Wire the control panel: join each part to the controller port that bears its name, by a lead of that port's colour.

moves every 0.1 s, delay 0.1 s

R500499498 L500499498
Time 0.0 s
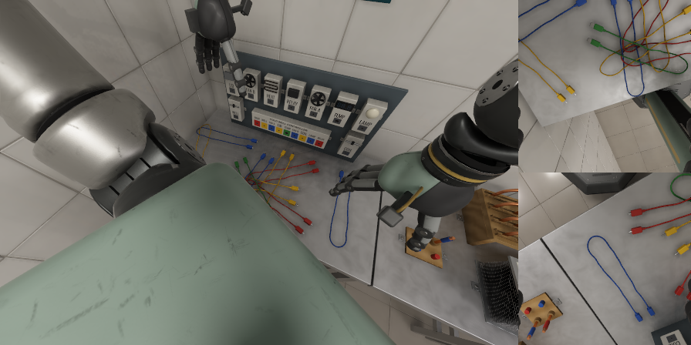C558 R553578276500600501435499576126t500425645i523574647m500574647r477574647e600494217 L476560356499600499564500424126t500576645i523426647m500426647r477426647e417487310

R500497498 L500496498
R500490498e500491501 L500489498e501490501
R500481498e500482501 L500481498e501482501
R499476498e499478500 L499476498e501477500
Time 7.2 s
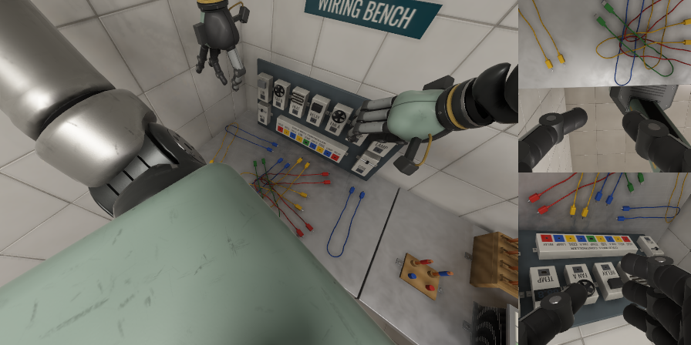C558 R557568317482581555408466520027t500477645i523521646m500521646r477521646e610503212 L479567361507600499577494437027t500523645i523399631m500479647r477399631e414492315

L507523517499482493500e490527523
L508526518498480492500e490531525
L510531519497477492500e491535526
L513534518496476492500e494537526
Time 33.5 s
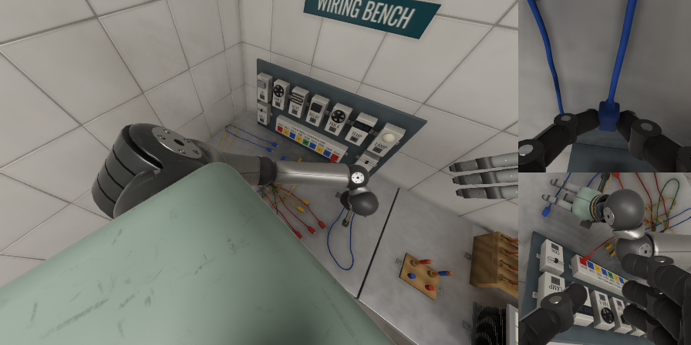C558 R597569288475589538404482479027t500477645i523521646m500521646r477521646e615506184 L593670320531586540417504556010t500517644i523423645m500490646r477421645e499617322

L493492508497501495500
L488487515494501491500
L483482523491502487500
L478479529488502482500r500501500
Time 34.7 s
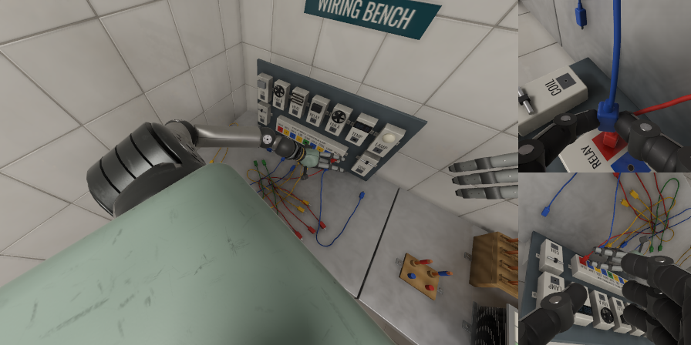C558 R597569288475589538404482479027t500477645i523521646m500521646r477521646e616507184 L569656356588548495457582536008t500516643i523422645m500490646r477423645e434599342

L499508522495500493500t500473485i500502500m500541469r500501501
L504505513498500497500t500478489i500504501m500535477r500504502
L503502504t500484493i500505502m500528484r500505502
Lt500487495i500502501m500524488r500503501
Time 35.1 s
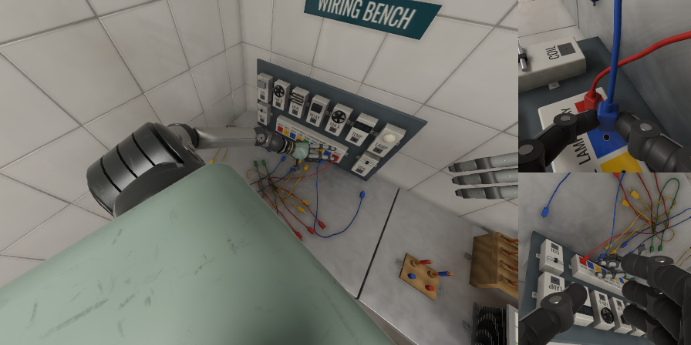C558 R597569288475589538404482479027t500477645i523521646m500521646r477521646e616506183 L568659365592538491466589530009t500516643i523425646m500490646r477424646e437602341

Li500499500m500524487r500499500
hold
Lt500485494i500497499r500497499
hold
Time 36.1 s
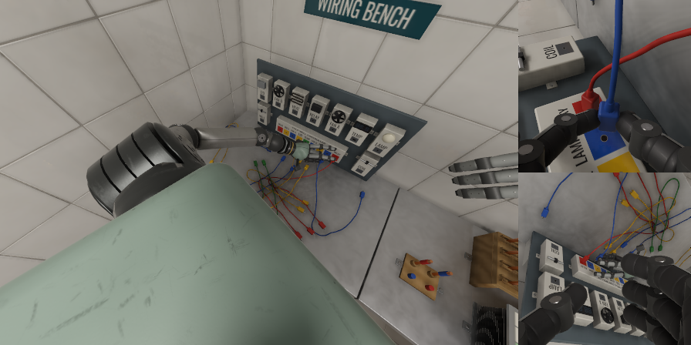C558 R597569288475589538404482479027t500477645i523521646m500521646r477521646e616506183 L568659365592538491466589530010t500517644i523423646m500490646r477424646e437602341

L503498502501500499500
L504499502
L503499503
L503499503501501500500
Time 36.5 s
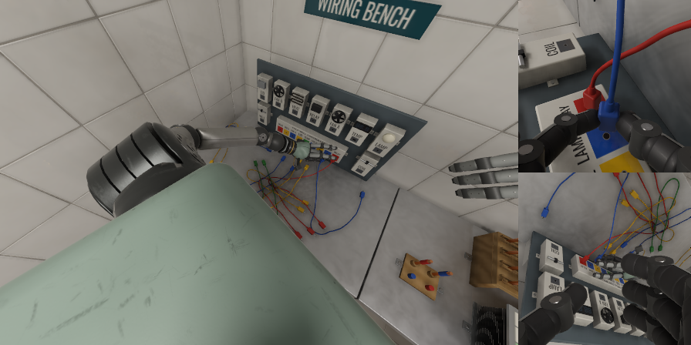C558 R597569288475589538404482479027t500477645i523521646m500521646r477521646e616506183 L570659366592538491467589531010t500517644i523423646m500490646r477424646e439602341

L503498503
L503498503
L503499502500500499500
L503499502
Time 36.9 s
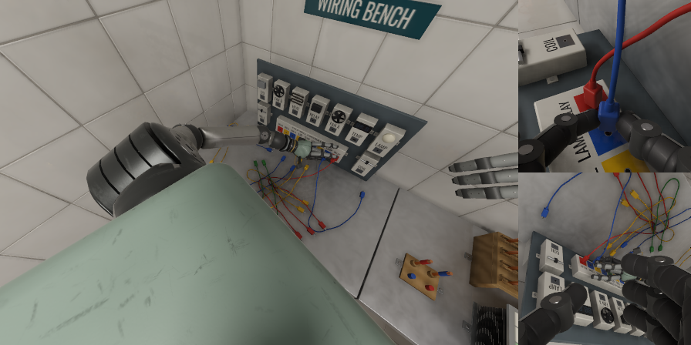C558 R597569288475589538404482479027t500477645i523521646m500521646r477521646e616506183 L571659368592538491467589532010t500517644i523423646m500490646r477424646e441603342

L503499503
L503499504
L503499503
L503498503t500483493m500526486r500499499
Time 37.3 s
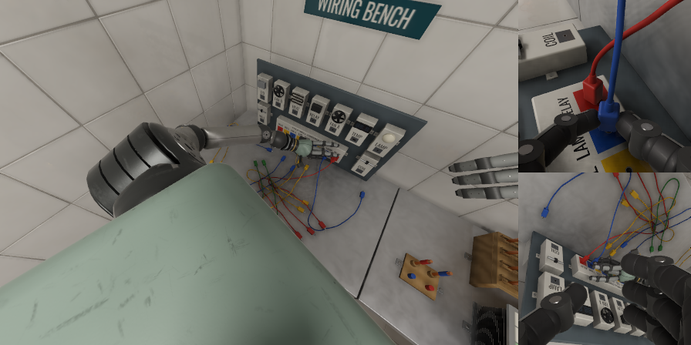C558 R597569288475589538404482479027t500477645i523521646m500521646r477521646e616506183 L573659370592537491468589532010t500517644i523423646m500490646r477424646e442603342

L504498504t500480491i500499499m500530482
L505498505501500500500t500476488m500535477
L506498506t500473486m500539472r500499500
L507498507t500471484m500542468
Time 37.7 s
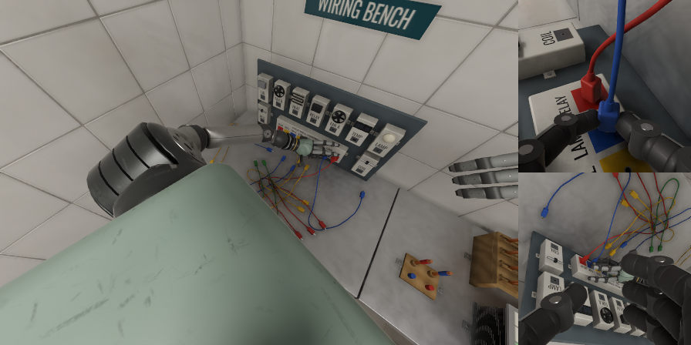C558 R597569288475589538404483479027t500477645i523521646m500521646r477521646e617507184 L574659371592537490467589532009t500517644i523423645m500490646r477423645e445603343

L508498507t500468482m500545463
L509498508t500469482
L510498510t500469482
L511498511
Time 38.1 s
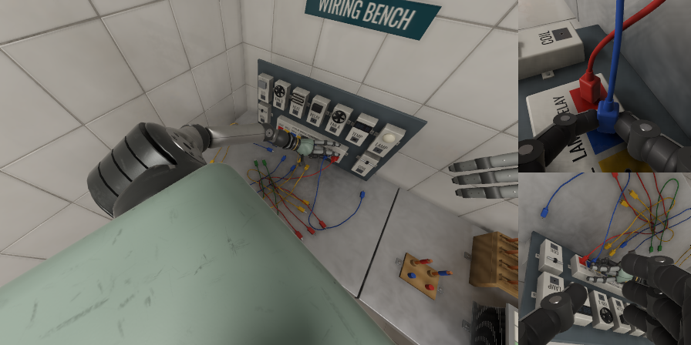C558 R598569289475589538404483479027t500477645i523521646m500521646r477521646e617507185 L575660372592538489467589532008t500516643i523422645m500490645r477422645e447604344

L501500500500500500500
L500500496500499500500
hold
hold
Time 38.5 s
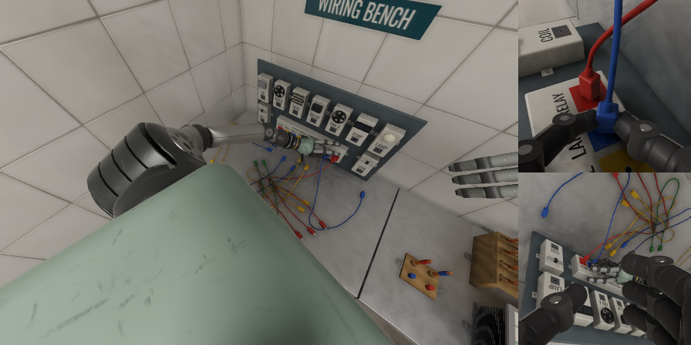C558 R597569289475589537404482479027t500477645i523521646m500521646r477521646e616507184 L575659371592538490467589531008t500515643i523422645m500489645r477422645e445603343

hold
hold
L501498497501500499500
hold
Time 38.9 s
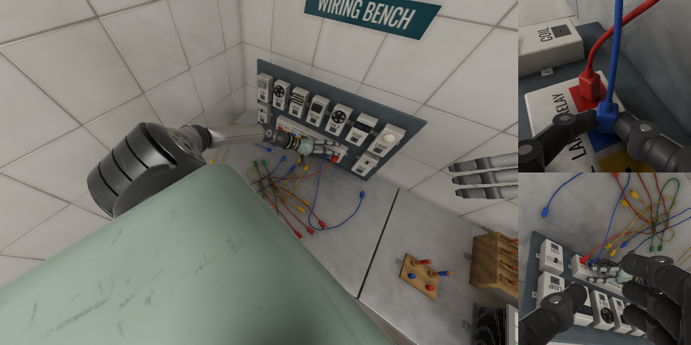C558 R597569288475589538404482479027t500477645i523521646m500521646r477521646e616507184 L575659372592537491467589532008t500516643i523422645m500490646r477422645e445604343

L501498497500500500500
hold
hold
Lt500483493m500527486
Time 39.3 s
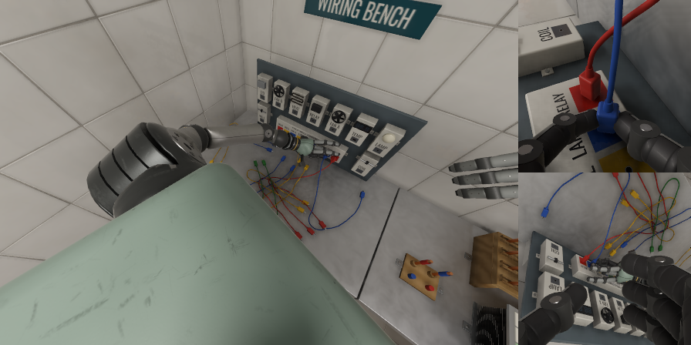C558 R597569288475589538404482479027t500477645i523521646m500521646r477521646e616506183 L574659371592537491467589532009t500516643i523422645m500489646r477422645e445603343

L500498497t500499500m500501500
Lt500501500m500500501
L500498497m500500499
L499498497t500500499m500500499
L497498498t500498499m500502499
L491496498t500501499m500498499
L484493497t500504500i500493497m500494500r500493497
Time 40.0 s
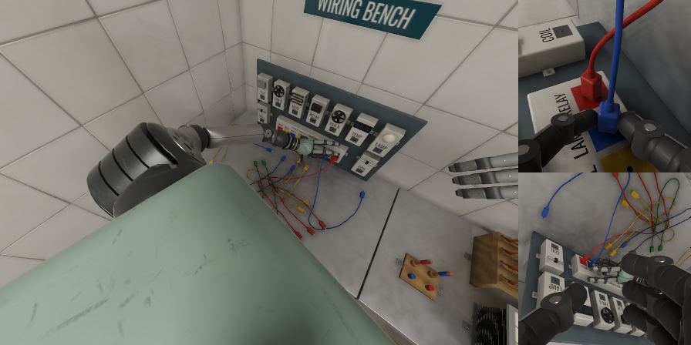C558 R597569288475589538404482479027t500477645i523521646m500521646r477521646e616506183 L573659371592537491467589532013t500519643i523422645m500488646r477422645e443603343

L472491490501500500500t500507501i500487493m500490500r500486492
L465492482503501503500i500486492m500492501r500483490
L473496485510504511500t500504502i500487491r500484489
L488501493518507519500t500501501i500489492r500488491
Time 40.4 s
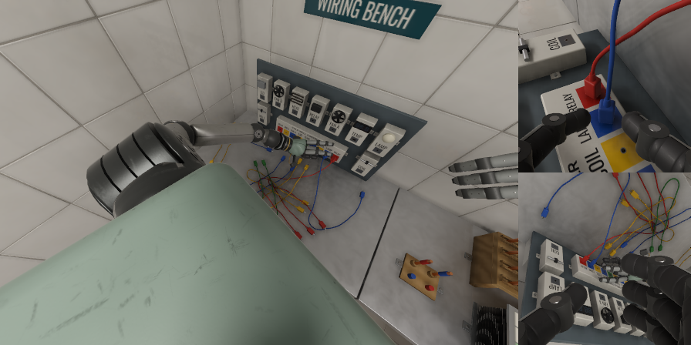C558 R597569288475589538404482479027t500477645i523521646m500521646r477521646e616506183 L561656366590542491464586536027t500524644i523411639m500479646r477409638e431595343

L495504497522508524500t500499501i500491494r500492493
L496505497524507525500t500498500r500495496
L496505497523507524500i500496497
L495505496523506523500i500497498
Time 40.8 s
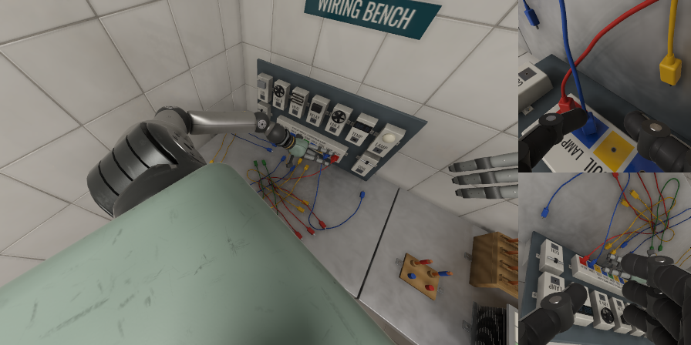C558 R597569288475589538404482479027t500477645i523521646m500521646r477521646e616506183 L558659365570571501445553564027t500524645i523400631m500479647r477398630e436590349

L495507496522506522500
L495510496519505519500
L497512498515503514500
L498512498510502509500
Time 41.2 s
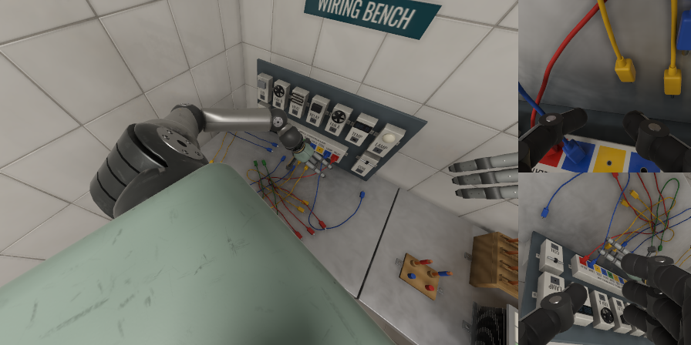C558 R597569288475589538404482479027t500477645i523521646m500521646r477521646e616506183 L556663365548585521442513580027t500524645i523399630m500479647r477398629e446592351

L499508498506501505500i500498498
L499502499
hold
hold
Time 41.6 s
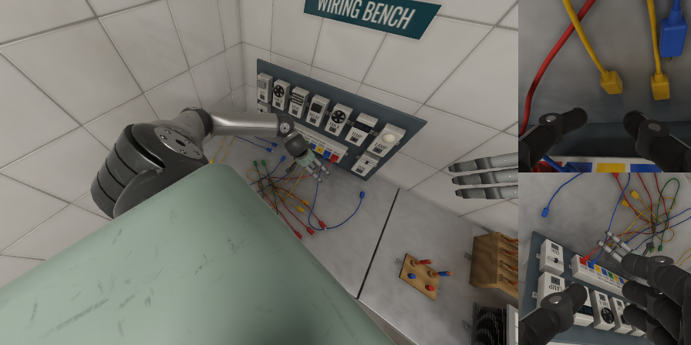C558 R597569288475589538404482479027t500477645i523521646m500521646r477521646e616506183 L555666365542587527442503581027t500524645i523399631m500479647r477398630e448594350

L500502500498500502500
L501504500497500504500
L503506501495500506500
L503509501494501508500
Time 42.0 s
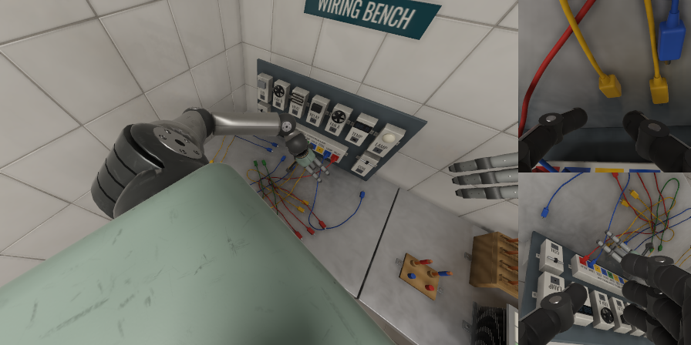C558 R597569288475589538404482479027t500477645i523521646m500521646r477521646e616506183 L556668365539589524442504581027t500524645i523399631m500479647r477398630e453594351

L503511500495501507500
L501513500496500506500
L500513500
L499512500t500499500i500498498m500502500
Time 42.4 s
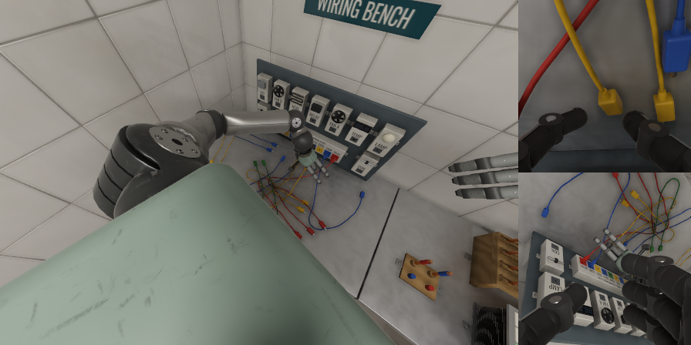C558 R597569288475589538404482479027t500477645i523521646m500521646r477521646e616506183 L556673366530594517442504581027t500524645i523399631m500479647r477398630e460596350

L499508499t500495500m500505500
hold
L500500499m500505500
Lt500495500m500505500
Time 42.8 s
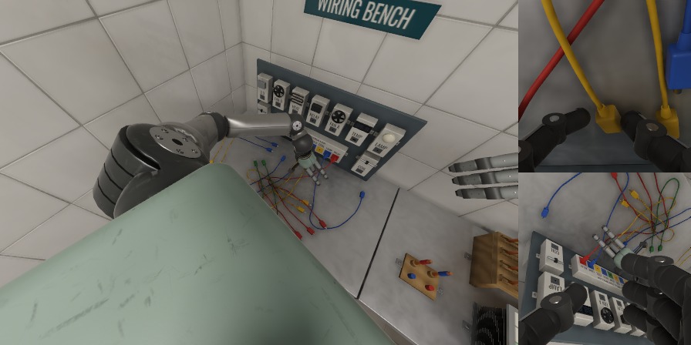C558 R597569288475589538404482479027t500477645i523521646m500521646r477521646e616506183 L556676366530594517442504581020t500520645i523399631m500483647r477398630e460597350

Lt500495500m500505500
Lm500505500
L499498499t500493498i500499499m500511496
L499497499t500479490i500501501m500532483r500504503
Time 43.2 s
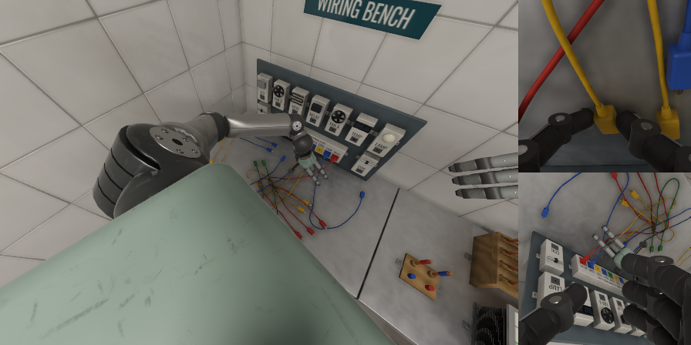C558 R597569288475589538404482479027t500477645i523521646m500521646r477521646e616506183 L556676366530594517442504581014t500517645i523399631m500485647r477398630e460597350

L499495499t500467481i500504503m500546466r500506505
L500493499t500465478i500506505m500548462r500506505
L500489499i500507506r500506505
L499486499i500506505r500506505
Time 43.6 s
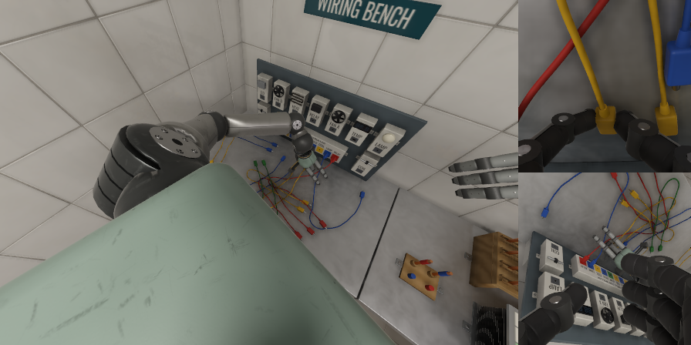C558 R597569288475589538404482479027t500477645i523521646m500521646r477521646e616506183 L556674366530594517442504581009t500515644i523404635m500488646r477403634e460596350

L499484499i500506504r500507505
L500483499r500507505
L500489500
Lt500467480i500499500r500504503
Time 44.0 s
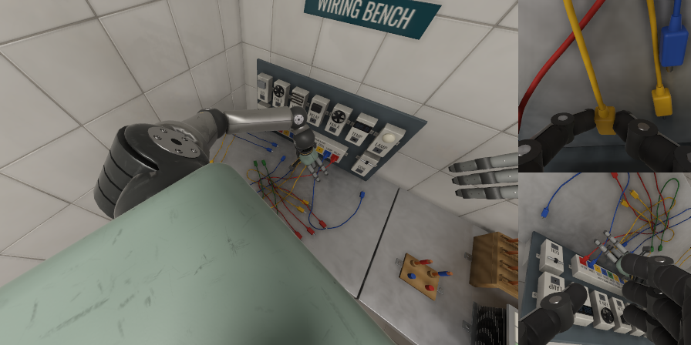C558 R597569288475589538404482479027t500477645i523521646m500521646r477521646e616506183 L556669366530594517442504581009t500515644i523412640m500488646r477410639e460595351

L499499499
Lr500501500
Li500499499r500499499
Li500502501
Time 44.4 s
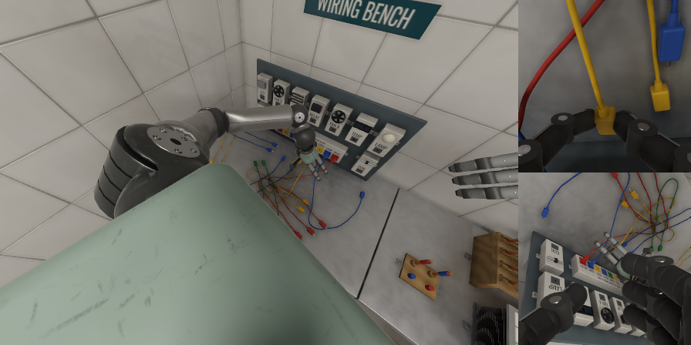C558 R597569288475589538404482479027t500477645i523521646m500521646r477521646e616506183 L556668366530594517442504581009t500515644i523412640m500488646r477414642e460594352

L500495499
L500487498i500504502
L503477496499500498500
L506467494498500497500
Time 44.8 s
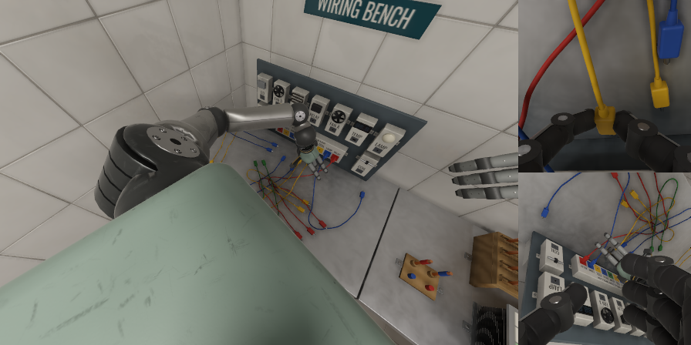C558 R597569288475589538404482479027t500477645i523521646m500521646r477521646e616506183 L557664366530594517442504581009t500515644i523415642m500488646r477416643e460593352

L512461489497500494500i500503502
L521458481495499489500
L530466473493498485500
L537477468491497481500
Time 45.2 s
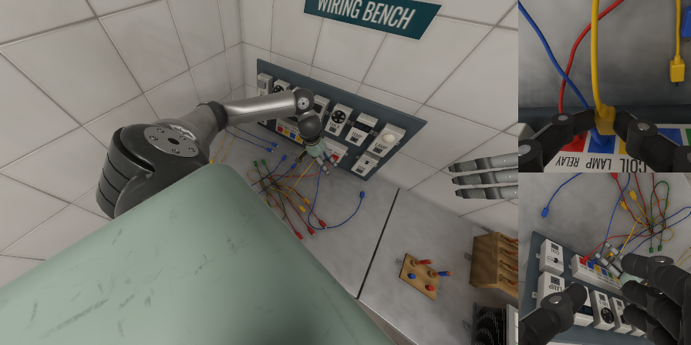C558 R597569288475589538404482479027t500477645i523521646m500521646r477521646e616506183 L564648360542590512442516580009t500515644i523418644m500488646r477416643e461591353

L541490464490496479500i500499499e496518490
L542499463490495479500
L542508464490494479500
L539517466491493480500i500501500
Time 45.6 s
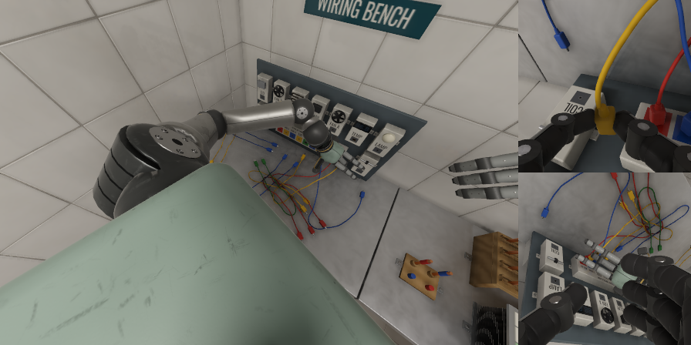C558 R597569288475589538404482479027t500477645i523521646m500521646r477521646e616506183 L581644346564577504446541573009t500515644i523418644m500488646r477416643e460597350

L530526476493494484500i500503501
L520534490496496490500
L514532501499498495500i500504501
L511520509500499498500
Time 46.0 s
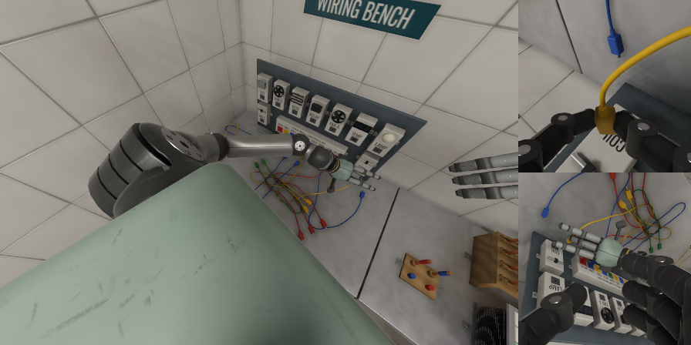C558 R597569288475589538404482479027t500477645i523521646m500521646r477521646e616506184 L596656337580561502452561563009t500515644i523420644m500488646r477416643e462612338

L507510508
L502503504
hold
hold
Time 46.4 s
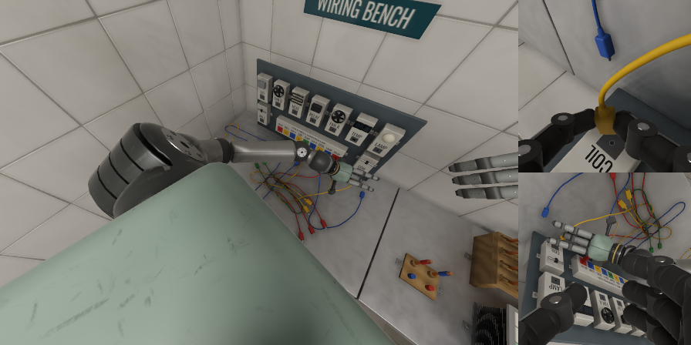C558 R597569288475589538404482479027t500477645i523521646m500521646r477521646e616506183 L599660339580560502452562563009t500515644i523423645m500488646r477416643e463613338

L499499499
L500499500
L501499501
L502499502500500499500
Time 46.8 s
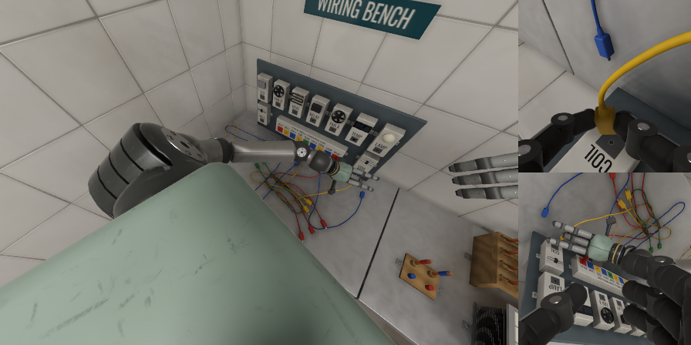C558 R597569288475589538404482479027t500477645i523521646m500521646r477521646e616506183 L599660339580560502452562563009t500515644i523423645m500488646r477416643e464613338

L503499503500501499500
L502499503
L502498503
L502499503
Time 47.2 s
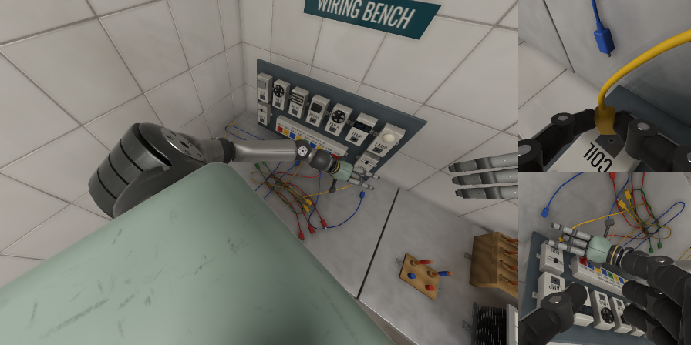C558 R597569288475589538404482479027t500477645i523521646m500521646r477521646e616506183 L600660341581559502453562563009t500515644i523423645m500488646r477416643e465612338

L502499503500500499500
L502499502
L503499502
L503499503
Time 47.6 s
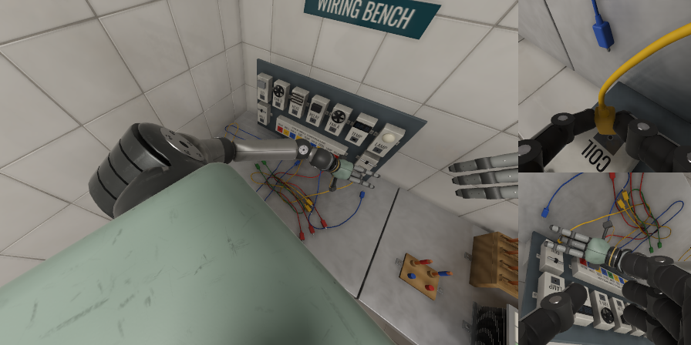C558 R597569288475589538404482479027t500477645i523521646m500521646r477521646e616506183 L601660343581558501454563563009t500515644i523423645m500488646r477416643e466612338

L502499504
L502499505
L503498504
L503498504
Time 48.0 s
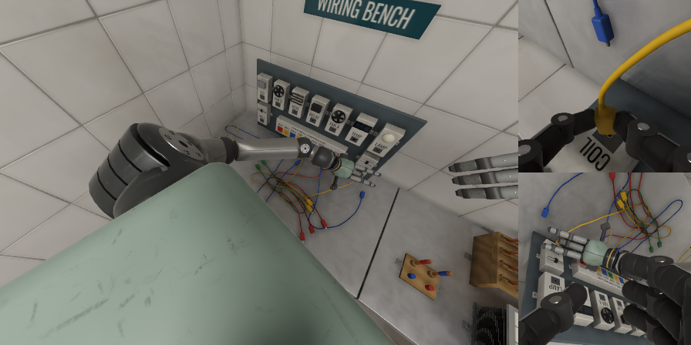C558 R597569288475589538404482479027t500477645i523521646m500521646r477521646e616506183 L603660345581558501454563563009t500515644i523423645m500488646r477416643e468612338

L503499504
L504499504
L504500505
L504500505
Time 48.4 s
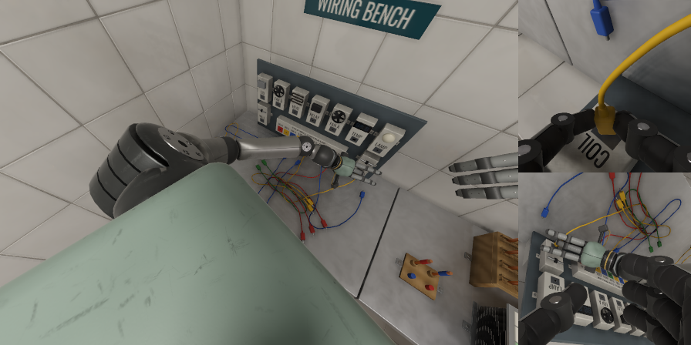C558 R597569288475589538404482479027t500477645i523521646m500521646r477521646e616506184 L604660346581559501454562563009t500515644i523423645m500488646r477416643e469612339

L505499506
L506499507
L507499508
L508499510
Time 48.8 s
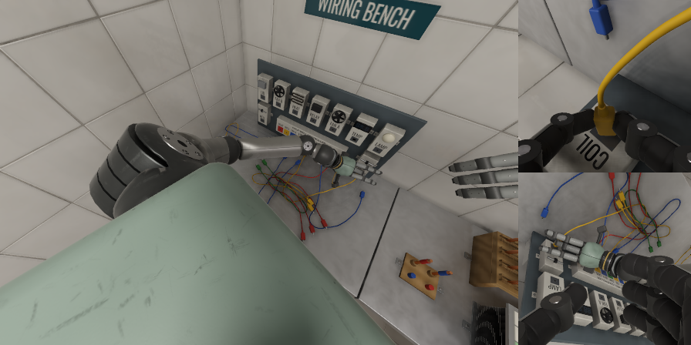C558 R597569289475589538404483479027t500477645i523521646m500521646r477521646e617507184 L605660347581559501454562563008t500514643i523423645m500488646r477416643e471612339

L509499511
L510500509
L508499508
L509499510
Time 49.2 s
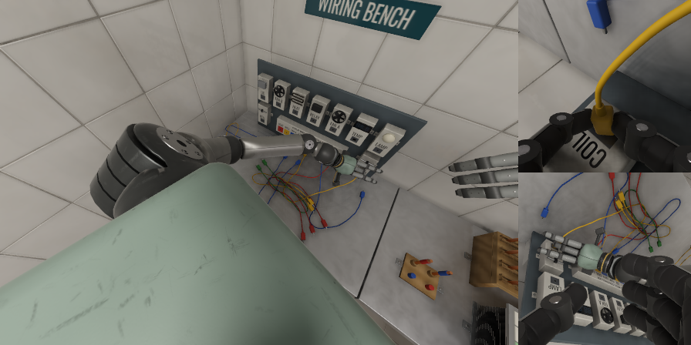C558 R597569289475589538404482479027t500477645i523521646m500521646r477521646e617507185 L606660349581559501454563563008t500513642i523423645m500487646r477416643e473611339

L511499512
hold
L501500501500500500500
hold
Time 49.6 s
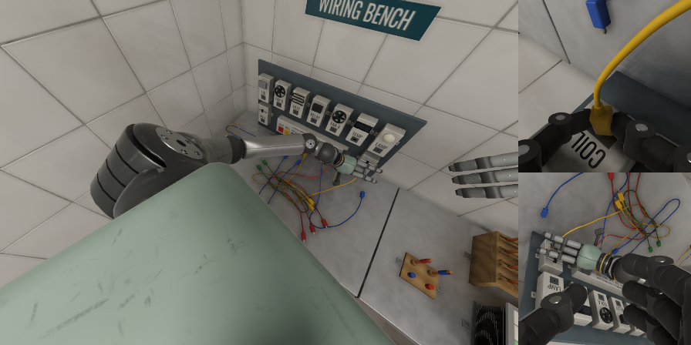C558 R598569289475589538404483479027t500477645i523521646m500521646r477521646e617507185 L607660349581559500454563563008t500512642i523423645m500486646r477416643e474611340

L503501501
L502499501501499499500
hold
hold
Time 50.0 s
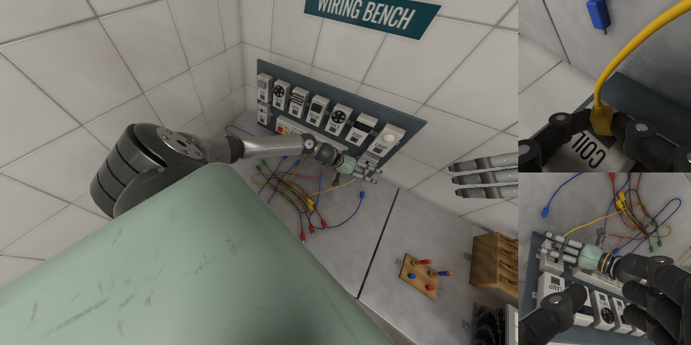C558 R597569289475589538404482479027t500477645i523521646m500521646r477521646e616507184 L606660348581559501454563563008t500512642i523423645m500486646r477416643e472611339

L503498501t500478489m500538477r500497498
L502498501t500493497m500513495r500499499
L501498501t500501500m500500501r500499500
L501498500
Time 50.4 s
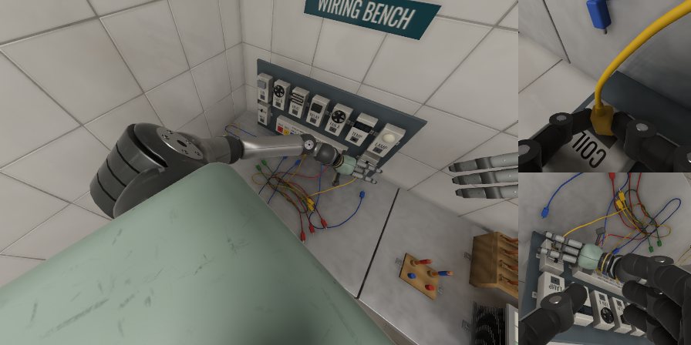C558 R597569288475589538404482479027t500477645i523521646m500521646r477521646e616506184 L605660348581559501454563563010t500513643i523423645m500485647r477417644e471611339

L500497500m500500499r500498499
L498496499m500502499
L492493499t500502500i500495498m500498499r500496498
L486490496t500507500i500492496m500493499r500494496
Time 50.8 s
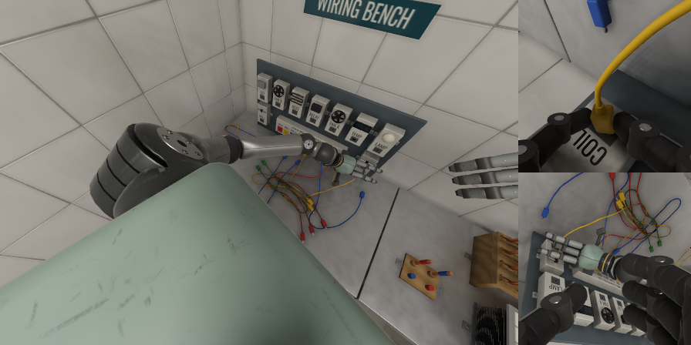C558 R597569288475589538404482479027t500477645i523521646m500521646r477521646e616506183 L604659348581559501454563563013t500515643i523423645m500484647r477415643e469611339

L474486489501500500500t500510501i500487493m500493499r500489493
L464484486502500501500t500508502i500486492m500495500r500492494
L458483503507501504500t500504502i500484490m500499500r500488491
L455483525512502508500t500501501i500488492r500490492
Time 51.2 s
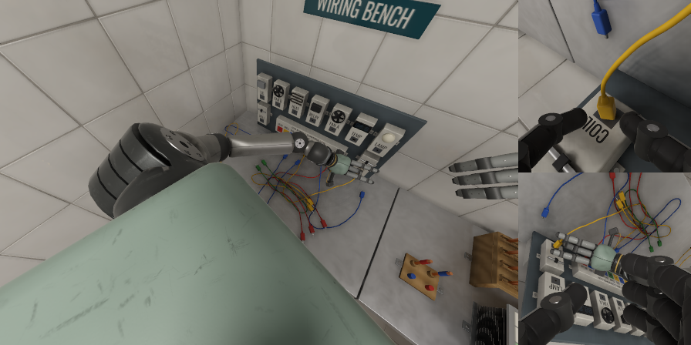C558 R597569288475589538404482479027t500477645i523521646m500521646r477521646e616506183 L595654344581559502453561564026t500522644i523411639m500478646r477408638e460610340

L453489539515502510500i500492493r500492493
L452496542517503510500i500496496r500496496
L453500542517503510500r500497497
L452503542517502510500i500498498
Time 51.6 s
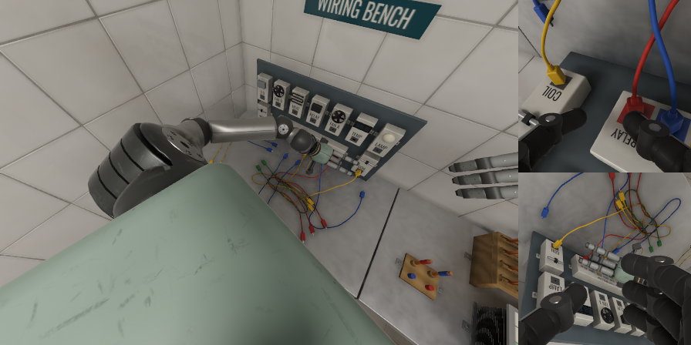C558 R597569288475589538404482479027t500477645i523521646m500521646r477521646e616506183 L575650359573568513449540576027t500524645i523400631m500478646r477401632e445598347

L455513540517502510500r500496496
L458525537516502509500r500496496
L469535527511502506500
L480538517508501504500
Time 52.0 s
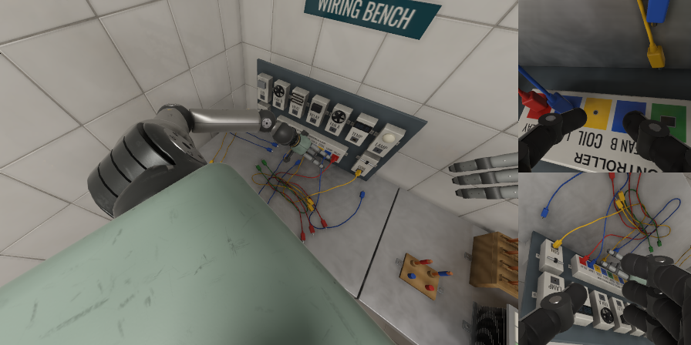C558 R597569288475589538404482479027t500477645i523521646m500521646r477521646e616506183 L553659379562572529448510585027t500524645i523398629m500478646r477401632e433589348

L489532509505500502500
L494523503502500501500
L497512500501500501500
hold
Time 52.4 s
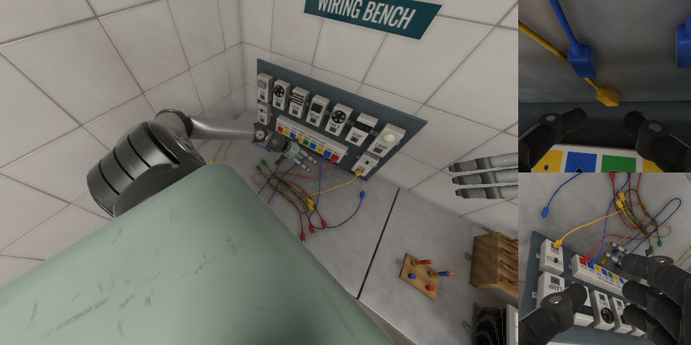C558 R597569288475589538404482479027t500477645i523521646m500521646r477521646e616506183 L549672382561573533449504586027t500524645i523398629m500478646r477401632e433593346

hold
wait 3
L500498499
L501498499
hold
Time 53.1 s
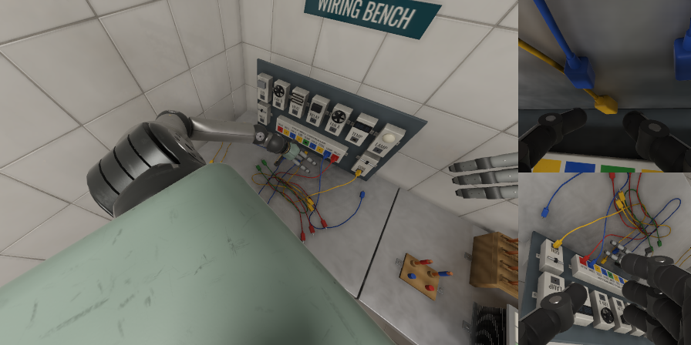C558 R597569288475589538404482479027t500477645i523521646m500521646r477521646e616506183 L549672382560573533449503586027t500524645i523398629m500478646r477401632e433593346

hold
L499499499
hold
L502501500500499500500t500502500m500498500
L508505502500498500500
L514509505500497500500
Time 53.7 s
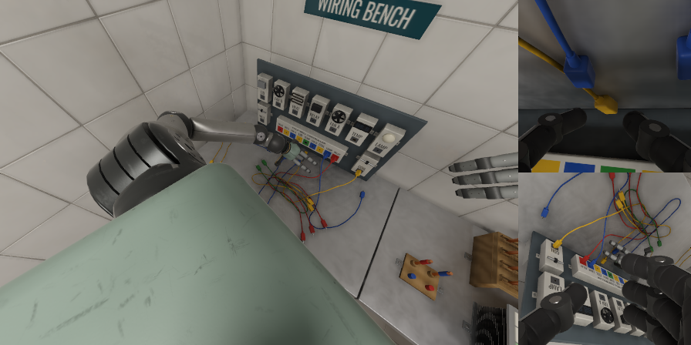C558 R597569288475589538404482479027t500477645i523521646m500521646r477521646e616506183 L551673383560573534448503585029t500525645i523398629m500477647r477401632e435595346

L518512508500496500500
L518510509500497500500
L515506508
L509502505t500497500m500503500r500496497
